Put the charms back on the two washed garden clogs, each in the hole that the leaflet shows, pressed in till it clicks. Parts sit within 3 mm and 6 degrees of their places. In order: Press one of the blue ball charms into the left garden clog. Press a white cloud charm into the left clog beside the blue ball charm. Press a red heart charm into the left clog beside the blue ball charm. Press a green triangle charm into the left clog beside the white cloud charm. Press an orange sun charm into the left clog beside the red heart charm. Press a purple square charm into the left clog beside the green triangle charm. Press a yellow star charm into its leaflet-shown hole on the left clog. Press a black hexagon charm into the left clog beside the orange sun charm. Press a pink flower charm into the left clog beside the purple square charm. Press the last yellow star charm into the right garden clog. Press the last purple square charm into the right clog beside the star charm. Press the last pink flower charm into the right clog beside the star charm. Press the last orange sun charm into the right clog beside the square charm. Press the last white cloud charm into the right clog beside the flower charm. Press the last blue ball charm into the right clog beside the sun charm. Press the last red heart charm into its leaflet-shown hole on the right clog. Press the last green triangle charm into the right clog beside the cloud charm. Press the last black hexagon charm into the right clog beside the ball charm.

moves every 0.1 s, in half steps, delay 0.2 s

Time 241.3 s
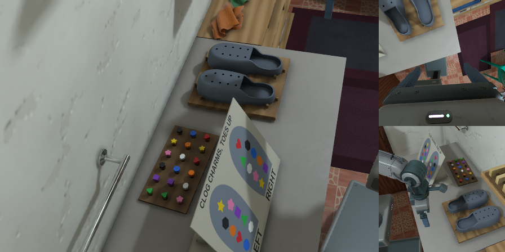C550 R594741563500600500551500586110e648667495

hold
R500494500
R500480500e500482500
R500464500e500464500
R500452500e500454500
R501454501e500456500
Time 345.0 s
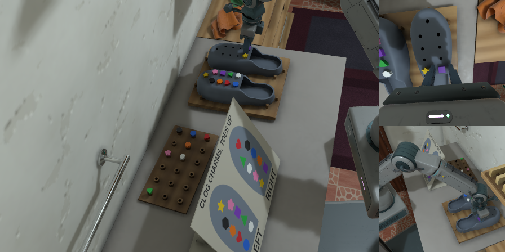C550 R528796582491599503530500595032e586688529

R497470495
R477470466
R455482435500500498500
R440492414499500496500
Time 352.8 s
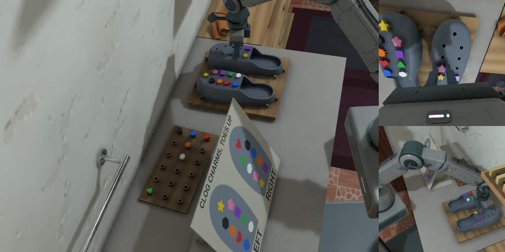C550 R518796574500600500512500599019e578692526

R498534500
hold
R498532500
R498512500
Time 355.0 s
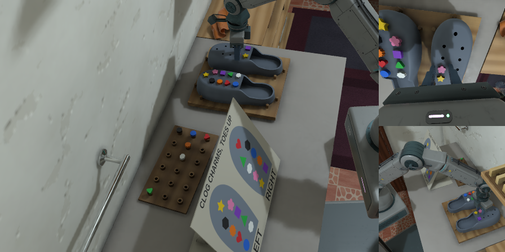C550 R518797574500600500511500599032e578692526

R481466465500504500500
R463474433500506500500
R450484411500506500500
R446492406500508500500
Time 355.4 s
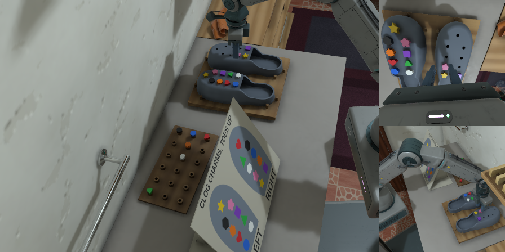C550 R515791567500600500514500599032e577688521

R444498406500508500500
R442502407500508500500
R444508405500506500500
R444512405500506500500
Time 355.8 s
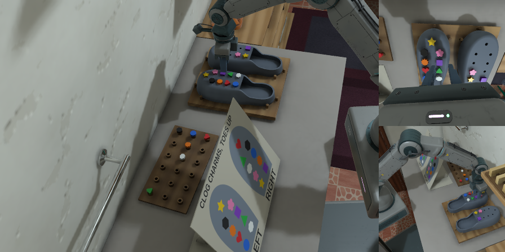C550 R503790547500600500519500598032e571686512

R444514406500508500500
R444516406500508500500e465516465
R446520406498508500500e465518465
R446524406498508500500e461520460
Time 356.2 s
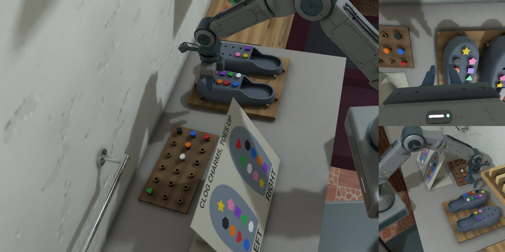C550 R491793527500600501524499597032e563688503

R448526406500506500500e460522454
R452530405500506500500
R457534406500508500500
R461536409500508500500
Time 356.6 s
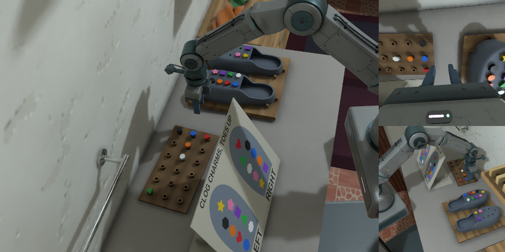C550 R480798507500600500529500596032e554693494

R468532419500508500500
R477528438500506500500
R486520458500504502500
R491514473
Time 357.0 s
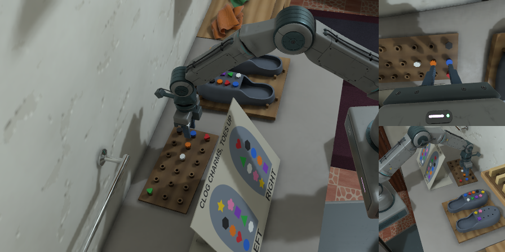C550 R473805490501600500534500594032e548699484

R495504487
hold
hold
hold
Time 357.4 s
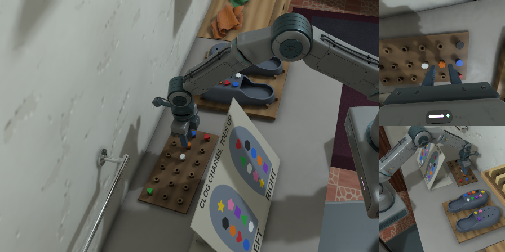C550 R472807487500600500535500594032e547700482

R500518500
R500536500
R500536500
R500522500
R500508500
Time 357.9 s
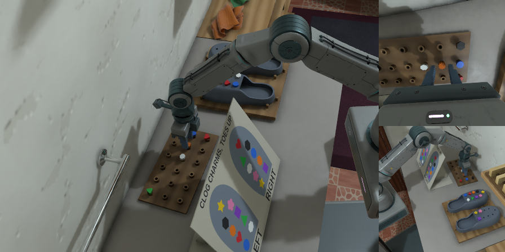C550 R472812487500600500535500594032e545703483

R500504500
hold
R500500500500500500486
hold
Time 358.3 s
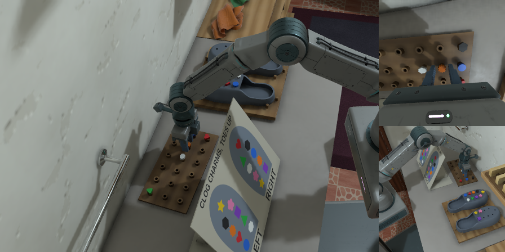C550 R472814487500600500535500594032e545703483

hold
hold
hold
hold
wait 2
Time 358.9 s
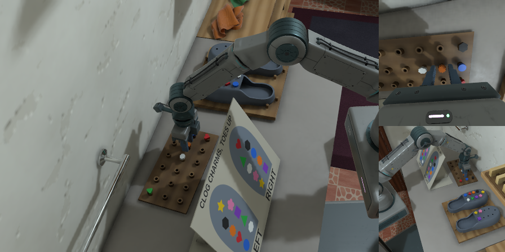C550 R472814487500600500535500594020e545703483

R500488500500500500497
R500466500
R511452518
R526454549
R541460576500498498500
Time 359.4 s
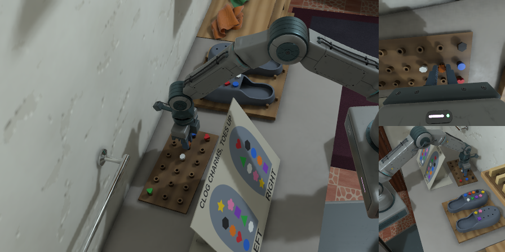C550 R472809487500600500535500594020e547700483

R546462590
R547462592500498500500
R547464592
R547466592500498500500
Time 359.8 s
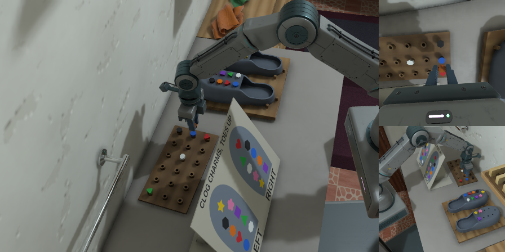C550 R481801503500600500534500594020e555692492

R547468593
R549468593
R549470593500498500500
R547474593e538490546
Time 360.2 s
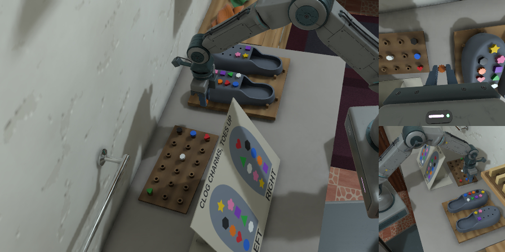C550 R490794522500600500533500594020e563686500

R548478595
R548480597
R550482595500498500500
R550488595
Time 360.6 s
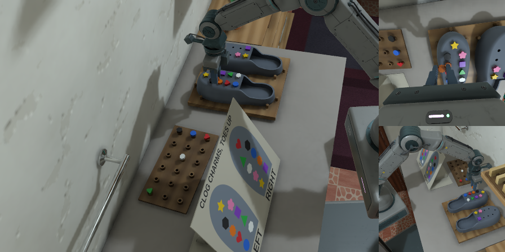C550 R501788542500600500532500595020e570685510

R548494597
R548498597502498500500
R550504597
R546510588500498500500
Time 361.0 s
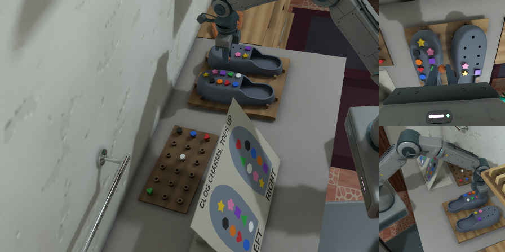C550 R511786563500600500531500595020e576686519

R538512573
R527512553
R517508535
R509506518
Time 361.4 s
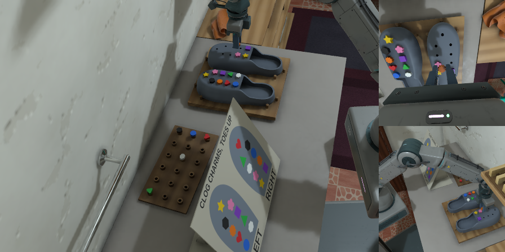C550 R520788580500600500530500595020e579691526

R504502507
hold
R500498500
hold
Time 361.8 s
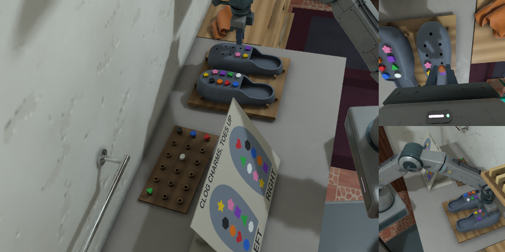C550 R522789584500600500530500595020e580692528

hold
R500518498
R498534500500498500490
R498538500500498500490
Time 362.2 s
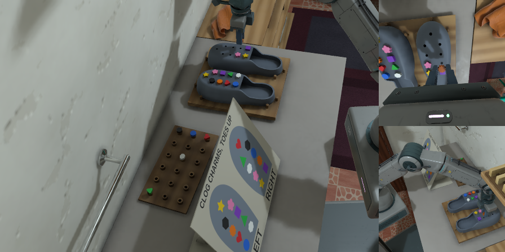C550 R522789584500600500530500595020e579693528

R498530500500500500490
R502528500
R500534500
R498538500
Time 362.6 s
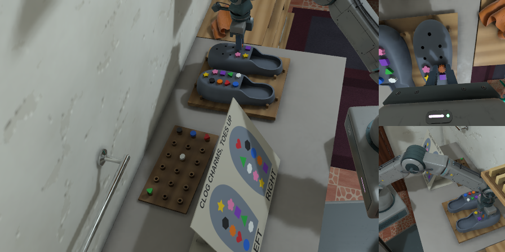C550 R521795584500600500529500596020e578696529

R498534500
hold
R498532500
R500512500
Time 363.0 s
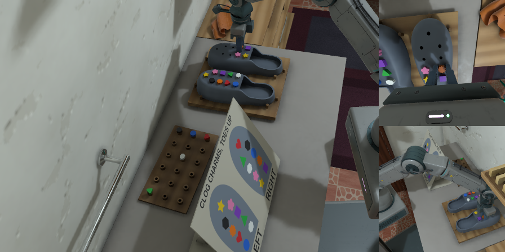C550 R522797584499600501530500596020e578697530

R500494500
R500490500
R500490500
hold
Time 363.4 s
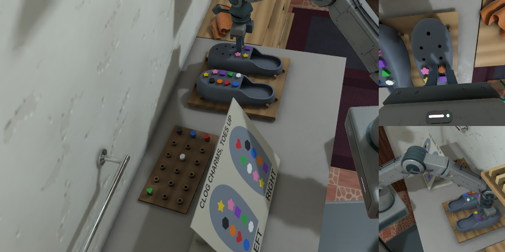C550 R521797584500600500529500596020e578696529

hold
hold
hold
R500502500
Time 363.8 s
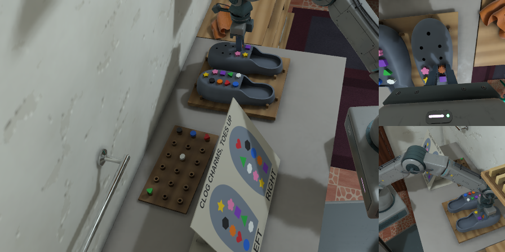C550 R521796584500600500529500596020e578696529

R498506500500500500512
hold
hold
hold
R502498500
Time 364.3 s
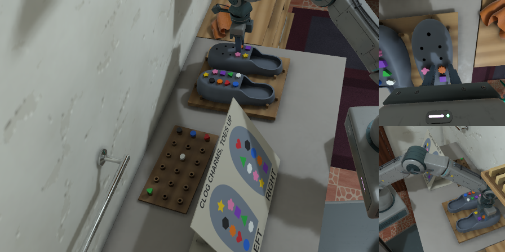C550 R521797584500600500529500596032e578696530

R502484500
R499468494
R481466465500502500500
R465476430
R454486410
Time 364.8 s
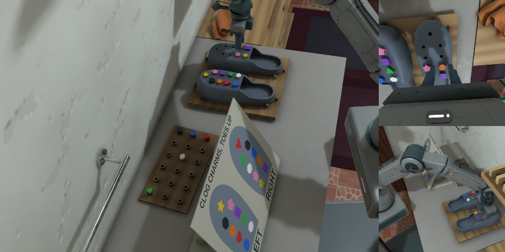C550 R520792581500600500530500595032e578693527

R450490405e482476459
R448494404500502500500
R448498404
R448504404
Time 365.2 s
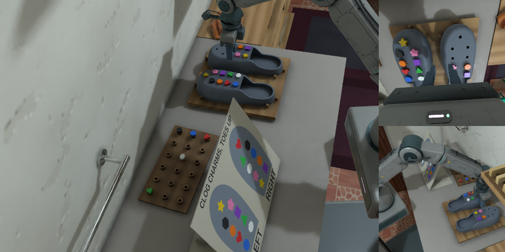C550 R510790562500600500531500595032e574688518

R446504406
R448506406500502500500
R448510404
R448512404
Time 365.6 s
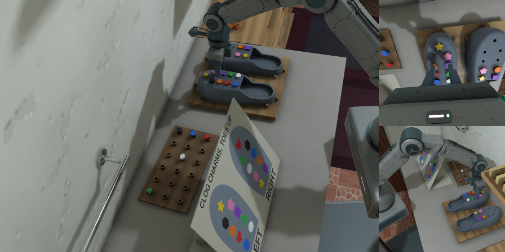C550 R499791542500600500532500595032e568686508

R448514406498502500500
R448516406
R450518405
R452520405
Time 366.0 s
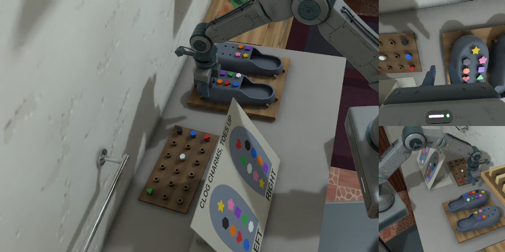C550 R488793522500600500533500594032e560688499

R454522404500502500500
R454524404
R456528404
R458530403
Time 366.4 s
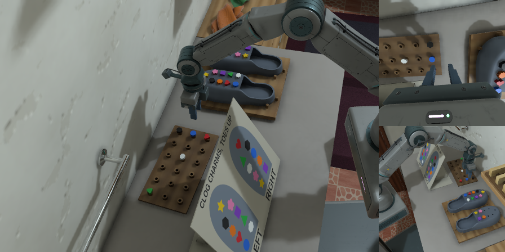C550 R478798501500600500534500594032e553693489

R463530406500502500500
R470528419
R478524435
R485516456
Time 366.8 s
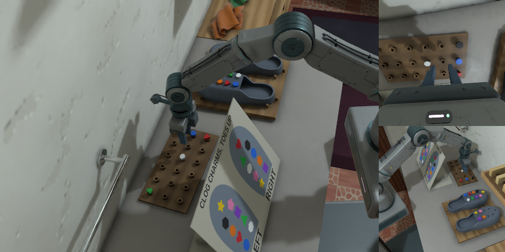C550 R470804482501600500535499594032e546700479

R491510473
R495504487
hold
hold
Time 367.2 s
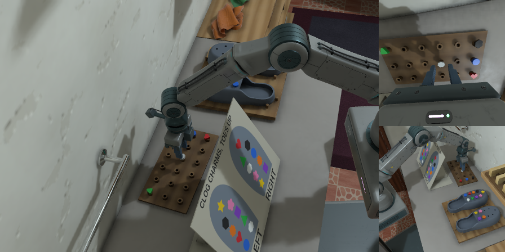C550 R468807475500600500535500594032e544703476

hold
hold
R500520500
R500536500
R500536500
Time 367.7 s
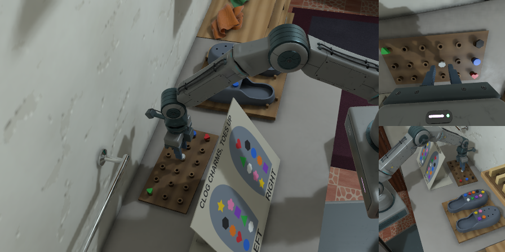C550 R468808475500600500535500594032e544703476

R500522500
hold
hold
hold
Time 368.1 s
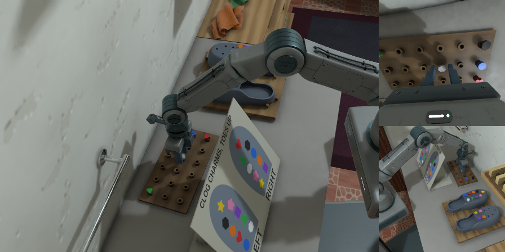C550 R468814475500600500535500594032e542706476

R500500500500502500487
hold
hold
R500500500500498500497
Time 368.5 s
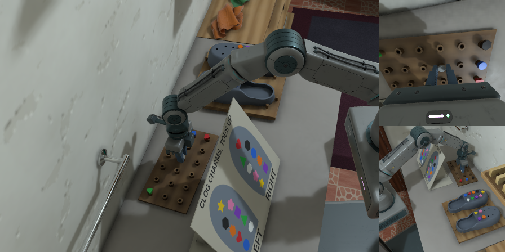C550 R468814475500600500535500594020e542706476

R500488500
R500466500
R507452519
R518456555e523468538
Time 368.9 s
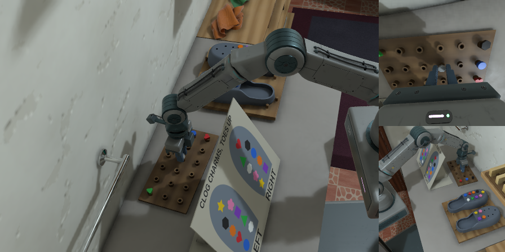C550 R468811475500600500535500594020e543705476

R525464585
R530466598498498500500
R534466597
R538468598500498500500
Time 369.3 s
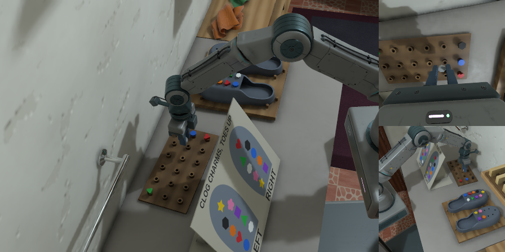C550 R472802490500600500534500594020e548698485

R539470600
R542472599
R544472596502498500500
R546474596
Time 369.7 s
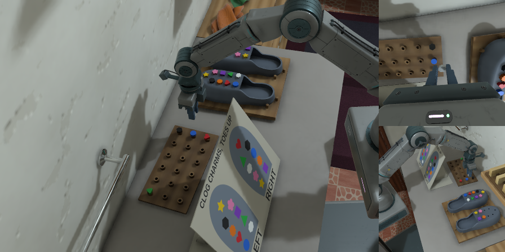C550 R480796511500600500533500594020e556692495

R546476596
R548480597500498498500
R548482597
R548484597500498500500
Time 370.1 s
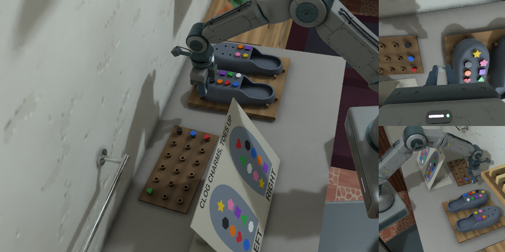C550 R490791531500600500532500595020e563689503

R548486597
R548490597
R548494597500498500500
R549500599
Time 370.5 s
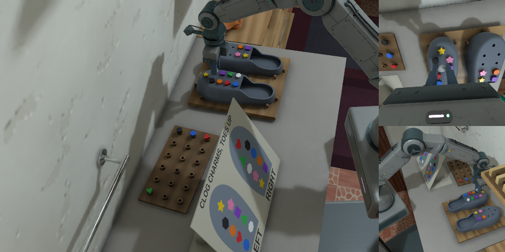C550 R500788552500600500531500595020e569688513

R544502590
R535504576
R525504554502498500500
R517504535
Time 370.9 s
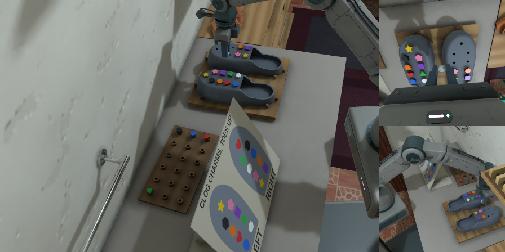C550 R510788571500600500530500595020e573692521

R509502520
hold
hold
hold
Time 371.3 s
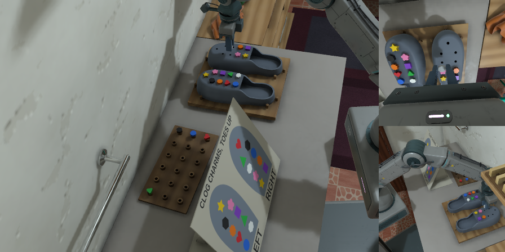C550 R512789576500600500529500596020e574693524

hold
R498520500
R498538500498500500490e497518515
R500540500498500500490e497518515
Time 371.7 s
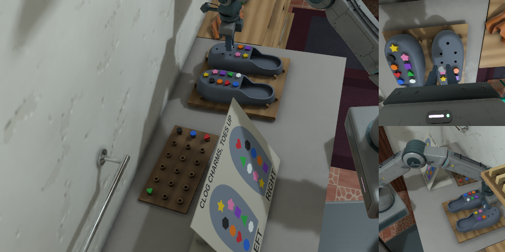C550 R512790576500600501529499596020e574694524

R500528502500500500490e498512509
R500528500
R500536498
R498544500
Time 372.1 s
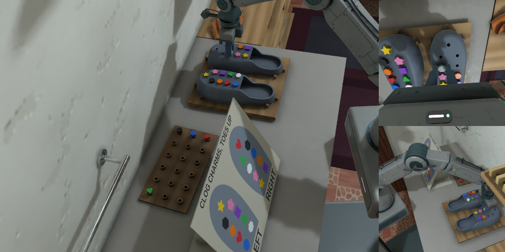C550 R512795576500600500529500596020e573697526

R498536500
hold
R498532500
R498514500
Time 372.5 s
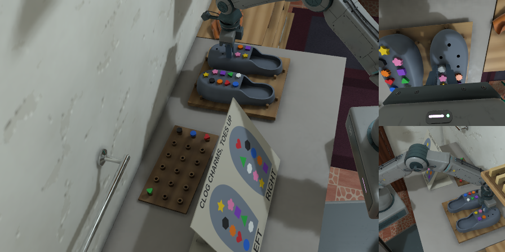C550 R512798576500600500529500596020e573698527

R498496500
R498492500
R500492500
hold
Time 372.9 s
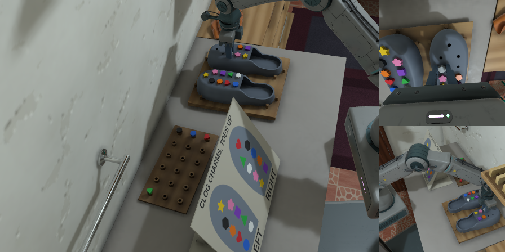C550 R512797576500600500529500596020e573697526

hold
hold
R500496500
R500498500
R500502500
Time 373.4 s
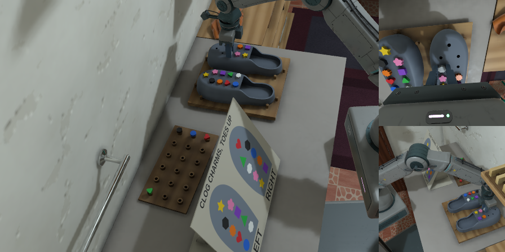C550 R512797576500600500529500596020e573697526

R502506500500500500512
hold
hold
hold
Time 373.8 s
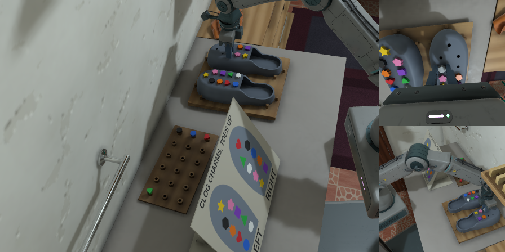C550 R512797576500600500529500596032e573697526

R500498498
R500484498
R499468494
R486460466500502500500
R472464435
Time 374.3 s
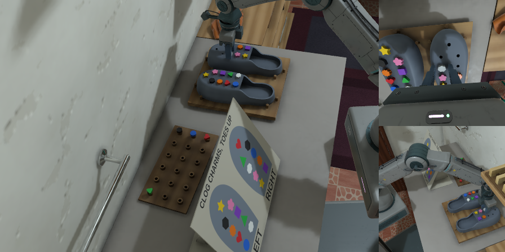C550 R512795576500600500529500596032e574695525

R460474411500502500500
R456488404500502500500
R456500402500502500500
R453506400500502500500
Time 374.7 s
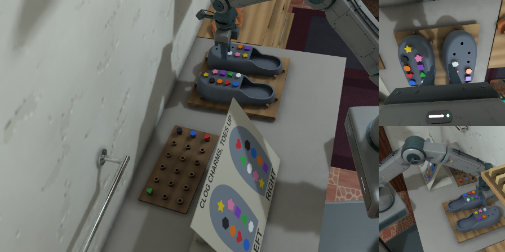C550 R505788562500600500531500595032e571689516

R455512400
R456518402500502500500
R456522404
R456526404500502500500
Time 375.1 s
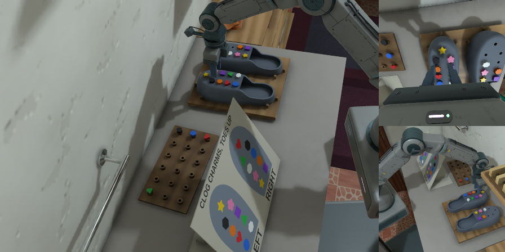C550 R496790540500600500532500595032e565687507

R457532406
R457536406498502500500
R457538408498502500500
R460540411
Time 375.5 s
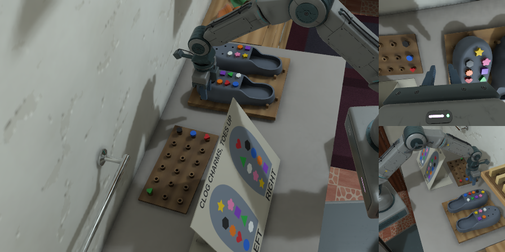C550 R487796520500600501533500594032e558690498

R465538424500502500500
R471532441
R482522461500502500500
R490516476
